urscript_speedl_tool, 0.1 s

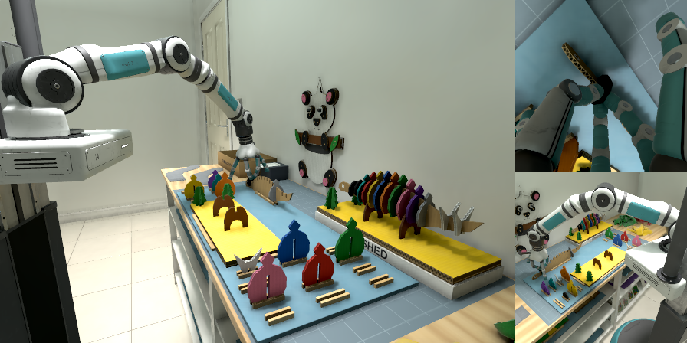R -29 297 1206, 14 99 7, 39 1 -92, 2, tips 0 -9 145, 89 -29 145, 5 7 146, -6 7 146, -93 -30 144. Base. Camera 371, 0 22 97, 100 1 0

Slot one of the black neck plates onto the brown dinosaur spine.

speedl(in_tool([-0.001, -0.006, 0.026, 0.00, 0.00, 0.00]), a=5)
rq_move(246)
set_thumb([0.000, 0.000, 0.000])
set_index([0.000, 0.000, 0.000])
set_middle([0.000, 0.000, 0.000])
set_ring([0.000, 0.000, 0.000])
set_little([0.000, 0.000, 0.000])
set_base([0.000, 0.000, 0.00])
